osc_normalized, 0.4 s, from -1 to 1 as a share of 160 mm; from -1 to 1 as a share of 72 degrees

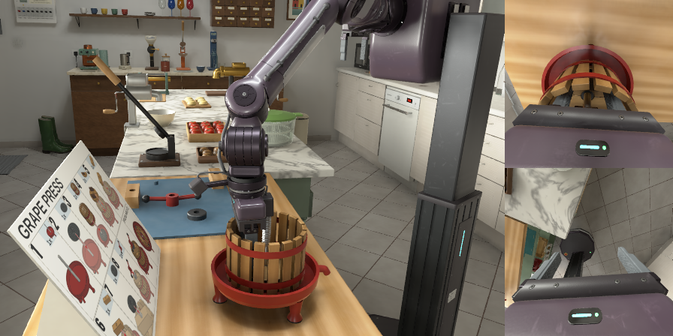R 422 -208 394, 0 0 -100, 0 -100 0, 110. L -78 726 96, -3 -5 -100, 85 -53 0, 55. Base. Camera -629 1206 500, 72 -63 -31, -65 -76 3

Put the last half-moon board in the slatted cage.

[0.000, 0.002, 0.000, 0.000, 0.000, 0.000, -1.00, 0.000, 0.001, 0.010, -0.001, -0.002, 0.001, -0.28, 0.000, 0.000, 0.000]
